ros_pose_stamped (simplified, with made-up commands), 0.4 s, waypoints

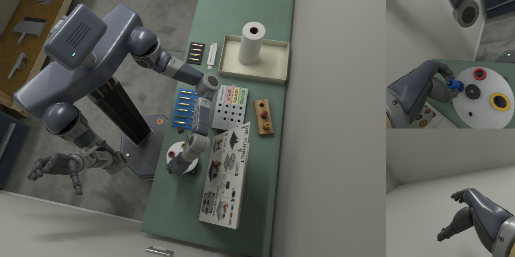R 350 -303 617, 82 -26 50, -52 -1 85, 96, tips 15 -12 123, 21 106 124, 4 106 125, -13 107 122, -28 104 102. L 445 -35 111, 0 1 -100, 27 96 1, 27, tips 17 -26 124, 24 -67 125, 7 -69 125, -10 -41 58, -22 -40 52. Base. Camera 700 -117 1271, -27 21 -94, 75 66 -6
right_pose: {position: {x: 0.3503, y: -0.3034, z: 0.6168}, orientation: {x: 0.424, y: 0.261, z: 0.570, w: 0.654}}
right_gripper: {position: 0.0960}
right_thumb: {thumb_x: 0.0149, thumb_y: -0.0121, thumb_z: 0.1231}
right_index: {index_x: 0.0211, index_y: 0.1057, index_z: 0.1242}
right_middle: {middle_x: 0.0040, middle_y: 0.1063, middle_z: 0.1253}
right_ring: {ring_x: -0.0125, ring_y: 0.1067, ring_z: 0.1216}
right_little: {little_x: -0.0281, little_y: 0.1044, little_z: 0.1022}
left_pose: {position: {x: 0.4453, y: -0.0350, z: 0.1107}, orientation: {x: -0.136, y: -0.991, z: -0.006, w: 0.000}}
left_gripper: {position: 0.0267}
left_thumb: {thumb_x: 0.0170, thumb_y: -0.0263, thumb_z: 0.1242}
left_index: {index_x: 0.0240, index_y: -0.0673, index_z: 0.1247}
left_middle: {middle_x: 0.0066, middle_y: -0.0687, middle_z: 0.1253}
left_ring: {ring_x: -0.0097, ring_y: -0.0406, ring_z: 0.0576}
left_little: {little_x: -0.0221, little_y: -0.0403, little_z: 0.0522}
base: {forward: 0.0000, left: 0.0000, turn_left: 0.000}

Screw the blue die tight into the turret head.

right_pose: {position: {x: 0.3503, y: -0.3037, z: 0.6166}, orientation: {x: 0.424, y: 0.261, z: 0.570, w: 0.653}}
right_thumb: {thumb_x: 0.0149, thumb_y: -0.0120, thumb_z: 0.1231}
right_ring: {ring_x: -0.0126, ring_y: 0.1067, ring_z: 0.1216}
left_pose: {position: {x: 0.4442, y: -0.0362, z: 0.1104}, orientation: {x: 0.286, y: -0.958, z: -0.001, w: -0.001}}
left_gripper: {position: 0.0299}
left_thumb: {thumb_x: 0.0160, thumb_y: -0.0243, thumb_z: 0.1242}
left_index: {index_x: 0.0239, index_y: -0.0684, index_z: 0.1248}
left_middle: {middle_x: 0.0065, middle_y: -0.0689, middle_z: 0.1253}
left_ring: {ring_x: -0.0097, ring_y: -0.0396, ring_z: 0.0616}
left_little: {little_x: -0.0209, little_y: -0.0389, little_z: 0.0577}
base: {forward: -0.0001, left: 0.0001, turn_left: 0.000}
